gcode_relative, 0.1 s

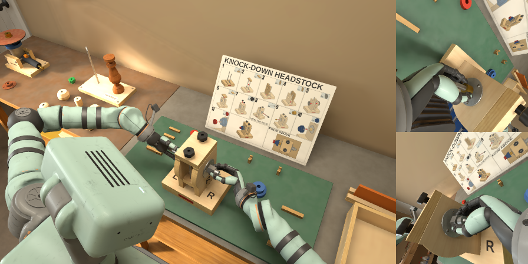R 460 -13 147, -12 99 7, 93 13 -34, 20, tips 13 22 104, 20 54 105, 5 56 105. L 466 114 147, -6 -100 -2, -18 -1 98, 20, tips 13 -23 104, 20 -56 105, 5 -55 106. Base. Camera -18 -257 908, 58 36 -74, 50 -87 -3

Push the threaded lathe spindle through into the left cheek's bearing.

T1 G91 G1 X0.0 Y0.0 Z0.0 A0.0 B0.0 C0.0 S5.0
T2 G91 G1 X0.0 Y0.0 Z0.0 A0.0 B0.0 C0.0 S37.4
T2 M100 (thumb) 0.0 4.6 0.0
T2 M100 (index) 0.0 -5.6 0.0
T2 M100 (middle) 0.0 -7.8 -1.0
